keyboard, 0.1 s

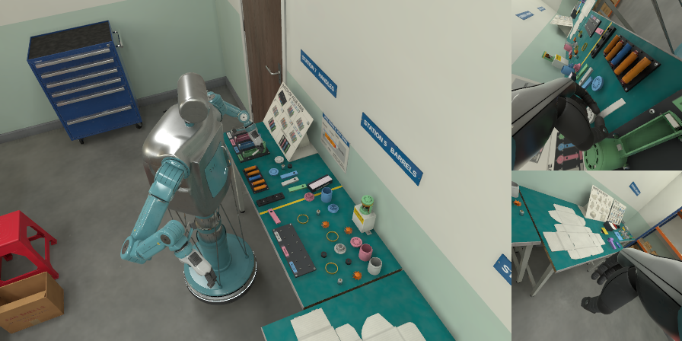R -266 1206 664, 1 100 0, 74 -1 -67, 38, tips 15 20 125, 21 73 125, 4 73 125. L -81 1470 1611, 19 97 11, -52 0 86, 2, tips 18 -33 107, 19 -56 109, 6 -44 64. Base. Camera 1536, -5 71 70, 100 7 0

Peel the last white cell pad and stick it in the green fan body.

L> a9 f2 w8 e3 x2
